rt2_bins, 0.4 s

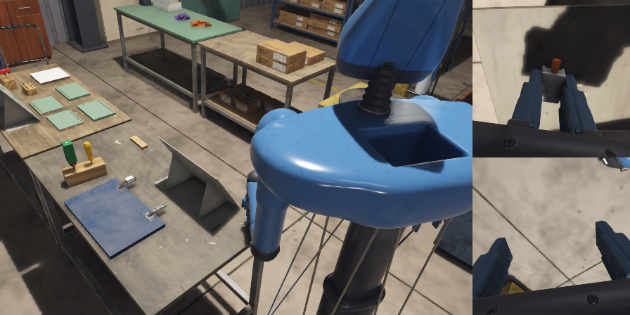R 185 -581 38, 0 0 -100, 0 100 0, 94. L 406 147 29, -1 0 -100, -29 96 0, 23. Base. Camera -640 554 1166, 78 -24 -59, -26 -96 4

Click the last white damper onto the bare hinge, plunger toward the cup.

0 128 128 128 128 128 128 0 101 169 154 128 128 89 254 128 128 128
